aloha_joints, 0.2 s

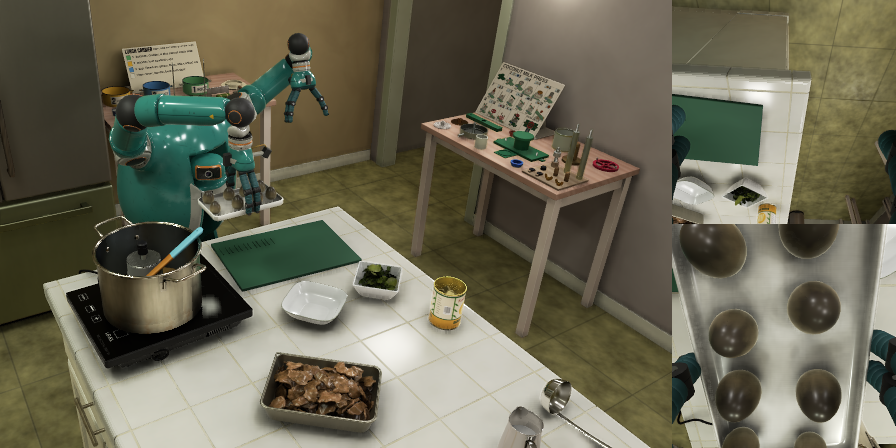R joints 137 59 -118 64 131 -96 43, 523 -272 301, 0 0 -100, 94 -33 0, 109, tips 0 -64 146, 12 62 147, -12 62 147. L joints 112 111 -55 128 -53 99 122, 279 310 307, 29 -11 -95, 35 94 0, 126, tips 0 75 145, 12 -74 146, -12 -74 146. Torso joints 480. Base. Camera 1594 -1388 1115, -49 71 -50, 80 59 6
[1.963, 1.940, -0.956, 2.239, -0.925, 1.726, 2.126, 1.00, 0.000, 0.075, 0.145, 0.012, -0.074, 0.146, -0.012, -0.074, 0.146, 2.397, 1.038, -2.053, 1.125, 2.291, -1.673, 0.744, 0.87, 0.000, -0.064, 0.146, 0.012, 0.062, 0.147, -0.012, 0.062, 0.147, 0.480, 0.000, 0.000, 0.000]

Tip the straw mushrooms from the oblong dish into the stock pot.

[1.965, 1.939, -0.955, 2.238, -0.924, 1.727, 2.128, 1.00, 0.000, 0.074, 0.145, 0.012, -0.074, 0.146, -0.012, -0.074, 0.146, 2.387, 1.046, -2.059, 1.015, 2.267, -1.737, 0.654, 0.75, 0.000, -0.040, 0.148, 0.012, 0.041, 0.149, -0.012, 0.042, 0.149, 0.479, 0.000, 0.000, 0.000]
